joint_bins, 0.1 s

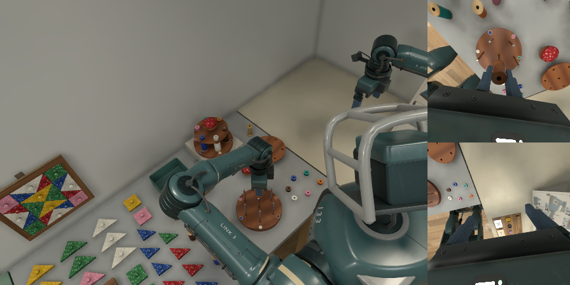R joints 31 102 -10 119 -70 103 -153, 302 -419 304, 0 0 -100, 0 -100 0, 110. L joints 112 11 -115 106 -73 66 -49, 376 -2 156, 0 1 -100, 71 -71 0, 27. Torso joints 378. Base. Camera -31 387 1089, 55 -33 -77, -63 -77 -12

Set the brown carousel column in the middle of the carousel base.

128 128 128 128 128 128 128 255 126 127 127 128 126 126 129 49 128 128 128 128
